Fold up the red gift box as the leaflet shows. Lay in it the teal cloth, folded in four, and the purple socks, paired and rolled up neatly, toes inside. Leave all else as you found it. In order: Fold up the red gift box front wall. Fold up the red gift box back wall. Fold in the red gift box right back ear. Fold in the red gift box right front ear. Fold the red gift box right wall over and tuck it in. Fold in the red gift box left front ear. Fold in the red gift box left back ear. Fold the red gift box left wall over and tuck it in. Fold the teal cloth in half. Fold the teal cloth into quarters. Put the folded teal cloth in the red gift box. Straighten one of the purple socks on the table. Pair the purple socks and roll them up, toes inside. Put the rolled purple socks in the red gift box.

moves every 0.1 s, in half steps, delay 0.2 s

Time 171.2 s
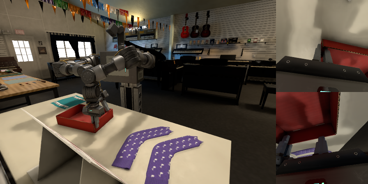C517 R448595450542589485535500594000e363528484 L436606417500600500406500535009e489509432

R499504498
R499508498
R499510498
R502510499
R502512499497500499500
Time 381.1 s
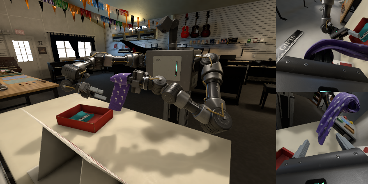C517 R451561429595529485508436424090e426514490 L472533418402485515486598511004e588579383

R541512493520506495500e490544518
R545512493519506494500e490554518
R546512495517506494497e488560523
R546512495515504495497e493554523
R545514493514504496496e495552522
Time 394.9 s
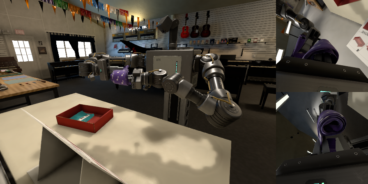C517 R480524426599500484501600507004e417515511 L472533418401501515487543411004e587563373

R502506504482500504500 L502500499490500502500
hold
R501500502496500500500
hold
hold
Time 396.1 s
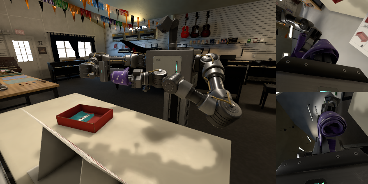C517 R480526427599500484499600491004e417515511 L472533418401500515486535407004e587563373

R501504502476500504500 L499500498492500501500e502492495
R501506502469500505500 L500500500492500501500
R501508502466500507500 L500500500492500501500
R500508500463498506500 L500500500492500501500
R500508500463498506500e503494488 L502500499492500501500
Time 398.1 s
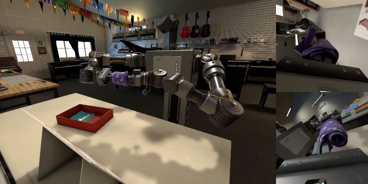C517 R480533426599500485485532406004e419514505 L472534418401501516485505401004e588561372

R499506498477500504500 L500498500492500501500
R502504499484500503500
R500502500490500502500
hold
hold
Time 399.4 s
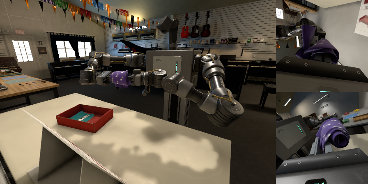C517 R480535427599500485485514402018e420513505 L472533417401500515485500401004e588561372

R496508500498500501500 L501500502
R490518502496500500503 L501500502498500501500
R480526505492500501500
R472530506490500502506 L500500500
R463526506490500502500
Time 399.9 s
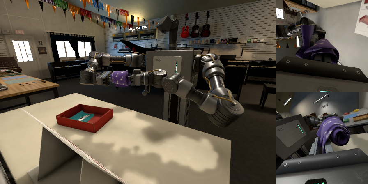C517 R479537428599500485485512402020e419515505 L472533418401500516484500401004e588561372

R459518506491500504500
R455508507492500510500
R452504506493500514507
R453502504496500520500
R454500501497500523509
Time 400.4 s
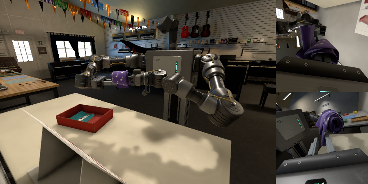C517 R468542430599504485485503401030e418519508 L472534418401500516484500401004e588561372

R461490496500500529500
R467482491504500533509
R476472485507500534500
R481468482506500532508
R487466482505500531500
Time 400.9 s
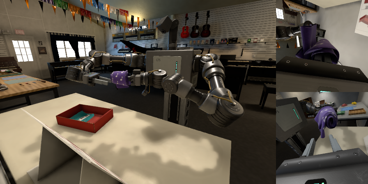C517 R458540429595527485484500401049e420506506 L472534418401500515485500401004e588561372

R491470484503500527503
R494476487503500521500
R498482490502500514500
R499490494501500508500
R499496498
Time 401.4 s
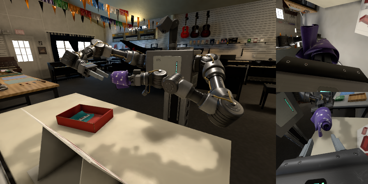C517 R455533425587548486485500401060e426491501 L472533418401500516484500401004e588561372

hold
hold
hold
hold
hold
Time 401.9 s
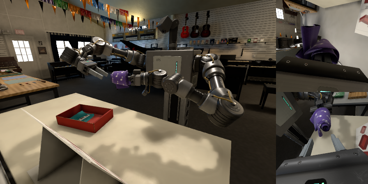C517 R455532424585550487485500401060e426490501 L472534418401500516484500401004e588561372

hold
hold
hold
hold
hold
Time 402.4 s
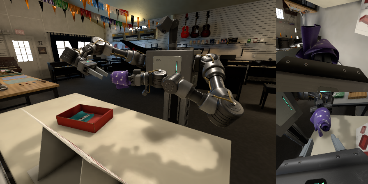C517 R455532424586550487485500401060e426490501 L472534418401500516484500401004e588561372

hold
hold
hold
hold
hold
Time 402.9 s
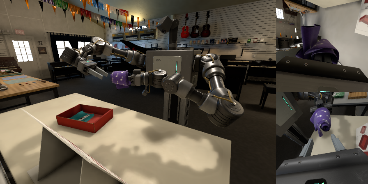C517 R455532424586550487485500401060e426490501 L472534418401500516484500401004e588561372

hold
hold
hold
hold
hold
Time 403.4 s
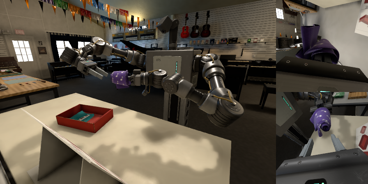C517 R455532424586550487485500401060e426490501 L472534418401500516484500401004e588561372

hold
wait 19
R502500499501500506506
R503498497501500513517
R506494493504500518500e525444497
R506496495505500522500e527434507
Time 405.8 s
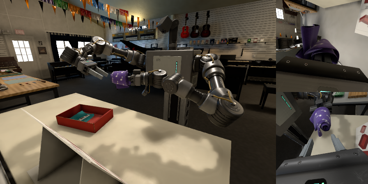C517 R455532424583553487484500401065e428487500 L472534418401500516484500401004e588561372

R505496498504500523508e533434509
R508498499503500527500
R507498497503500531505
R511498495505500535500
R513498494506500537500
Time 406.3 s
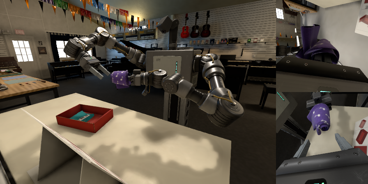C517 R457532423571570489485500401090e437471501 L472534418401500516484500401004e588561372

R514500496506500537500
R512502497505500535500
R514504498507500534500
R516504497507500534500
R520506495505500535500
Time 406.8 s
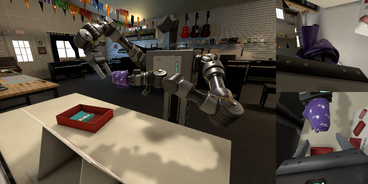C517 R460532422546588493485500401090e451457497 L472534418401500516484500401004e588561372

R522506495505500535500e558470478
R523508496505500535500e557476476
R523510496506500532500e556480474
R523514496505500531500e554484473
R522516495504500529500e545490473
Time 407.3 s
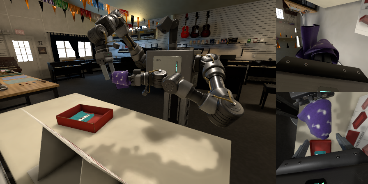C517 R465534421518598497485500401090e466450491 L472534418401500516484500401004e588561372

R518514496504500523500e533496476
R514512498503500516500e525500482
R506508499501500508500e515502489
Re506500495
hold
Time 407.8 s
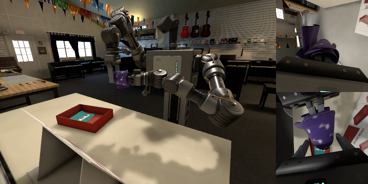C517 R469537420501600500485500401090e474449486 L472534418401500516484500401004e588561372

hold
hold
hold
R502498499501500502496
Re495506498
R499498498
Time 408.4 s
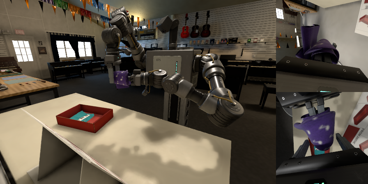C517 R469537420500600500485500401090e474448486 L472534418401500516484500401004e588561372

R498500496500500500496
R498500495e491508495
R500500496500500500496e487510495
R498500496e487508495
R498500496500500500496e492506497
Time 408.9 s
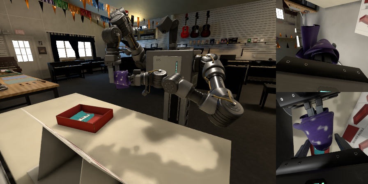C517 R469537419500600500484500401078e472450485 L472533418401500515485500401004e588561372

hold
R500500500500500500496
hold
R500500500500500500496
hold
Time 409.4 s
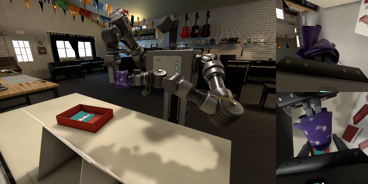C517 R469537418500600500485500401066e471451484 L472534418401500516484500401004e588561372

R500500500500500500496
hold
R501500502500500500496
hold
R500500500500500500496
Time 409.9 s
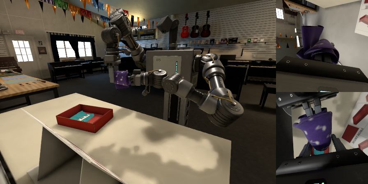C517 R469537418500600500485500401058e471451484 L472534418401500516484500401004e588561372

hold
R500500500500500500496
hold
R501500502500500500496
hold
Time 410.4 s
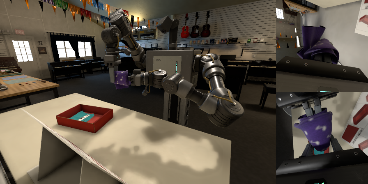C517 R469537418500600500485500401050e471451484 L472534418401500516484500401004e588561372

R500500500500500500496
hold
R500500500500500500496
hold
R501498502500500500496
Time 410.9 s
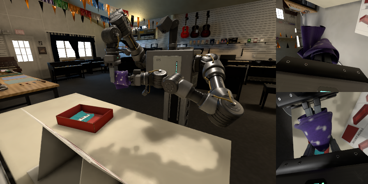C517 R469537418500600500485500401039e471451484 L472534418401500516484500401004e588561372

hold
R501500502500500500496
hold
hold
hold
R503500501500500500496
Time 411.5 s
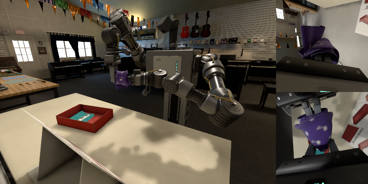C517 R469537418500600500484500401034e471451484 L472534418401500516484500401004e588561372

hold
hold
hold
R503500501500498500496
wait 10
L497500499500500500510
L497500499500500500506
hold
R507500501501500497496
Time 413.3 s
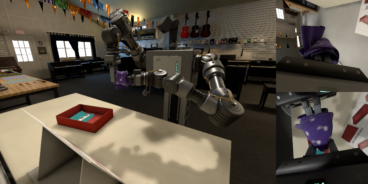C517 R468537418499600500484500401033e471451485 L473534418401500516484500401011e588561372

hold
R504500500501498497496
hold
R506500499500498500496
R506500499500500500500
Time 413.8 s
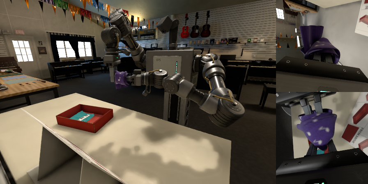C517 R468537418500600500485500401029e471451484 L473534418401500516484500401008e588561371

R507498501499500498496
hold
R506500499499498498496
R506500499
R506500499501498497496
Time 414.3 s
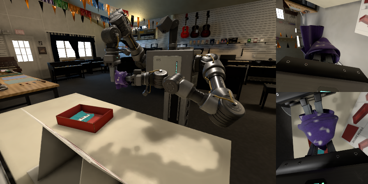C517 R468537419499600500484500401024e470451485 L473533418401500516484500401009e589561371

R504500500
R503500501501498497496e490508498
R498500501e487510499
R498500501499500498496e487508499
R496498500e487506501
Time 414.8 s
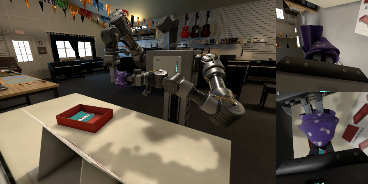C517 R468537419500600500485500401020e469452484 L473534418401500516484500401009e588561371

R495498502500500500496e487508499
R492500501e487508499
R492500501500498500496e489506500
R490500502
R488498503500500500497
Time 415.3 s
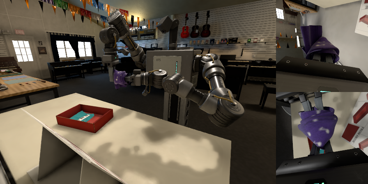C517 R466537419500600500485500401013e466454484 L472534418401500516484500401009e588561372

R487498501 L501498502
R487498501500500500497e489508500
R490500502e485510500
R492500501500500500497
hold
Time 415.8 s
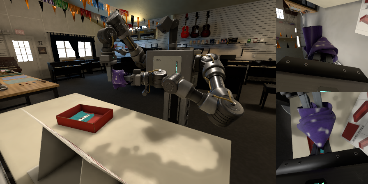C517 R463537419500600500485500401011e464455484 L472533418401500516484500401010e588561372

hold
hold
hold
hold
hold
hold
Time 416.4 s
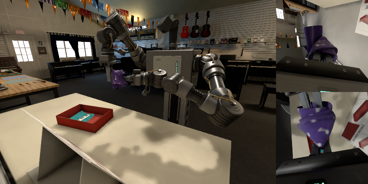C517 R462537419500600500485500401010e464456484 L472533418401500516484500401010e588561372

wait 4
R501498502 L504500500492500501497
R503498501499502498500 L504500500484500503500
R506498499 L504500500476498504500
R506498499 L502500499469498505503
R506498499 L500500500465500505500
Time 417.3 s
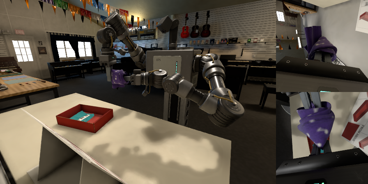C517 R463537420501600500484500401010e463456485 L473533418401500515485490402005e588561372

R506500499 L500500500463500506500
R506500499 L501500502461500507500
L501500502461500507500
L500498500465500505500
L500500500469500503500
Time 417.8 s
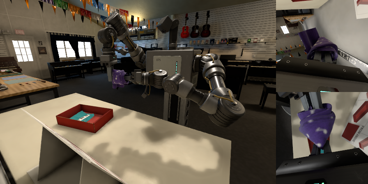C517 R464537419501600500484500401010e464455484 L473533418401500515486458410007e589561371

L498500501477500504500
L499500503486500502500
hold
hold
L500500500
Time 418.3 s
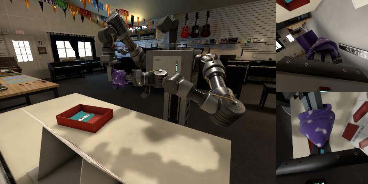C517 R464537419501600500485500401010e464455484 L473533418401500515488442419007e588560371

hold
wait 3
R497500499499500503500
R496500500
R492500501
R489500500
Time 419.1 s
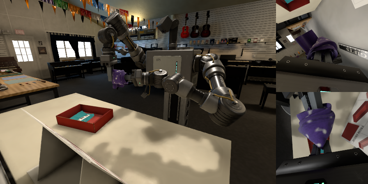C517 R464537419500600500485500401010e464455485 L473533418401500515488443419007e589560371

R487500501500502500500
R486500502
R488500503
R488500503
R490498502
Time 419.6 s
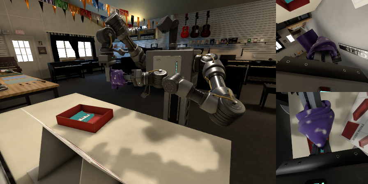C517 R461537420500600500484500401010e463456485 L472533418401500515488443419006e588560371

R490498502
hold
hold
hold
hold
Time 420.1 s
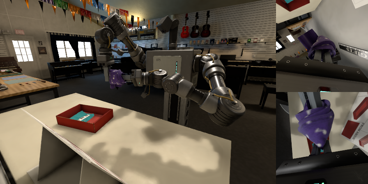C517 R460537420500600500484500401010e463456485 L472533418401500515488443419006e588560371

hold
hold
hold
L502500499500500500506
hold
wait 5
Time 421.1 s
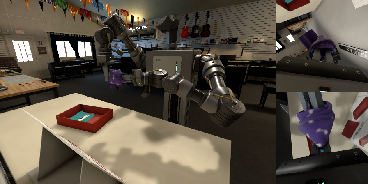C517 R459537420500600500484500401010e463456485 L473533418401500515488443419012e588560371

R500500500
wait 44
L501500502500500500494
L501500502500500500494
L500500500500500500494
L500500500
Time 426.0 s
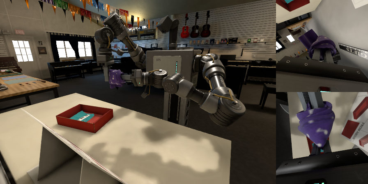C517 R459537420500600500484500401010e463456485 L473533418401500515488443419006e588560371

hold
hold
hold
hold
hold
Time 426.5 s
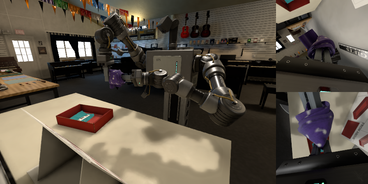C517 R459537420500600500484500401010e463456485 L473533418401500515488443419005e588560371

hold
hold
hold
hold
hold
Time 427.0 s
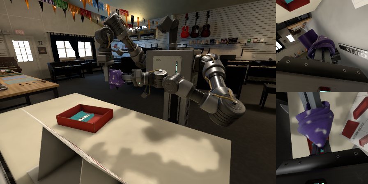C517 R459537420500600500484500401010e463456485 L473533418401500515488443419005e588560371

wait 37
L498500501
L495500502
L492500501
L490498502
L488498503e490492498
L488500503
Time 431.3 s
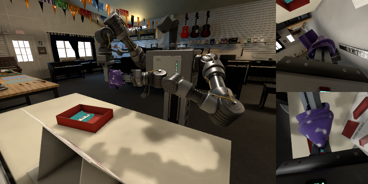C517 R459537420500600500484500401010e463456485 L472534418401500515488443419005e587560371

L488500503
L490500502
L492498501
hold
hold
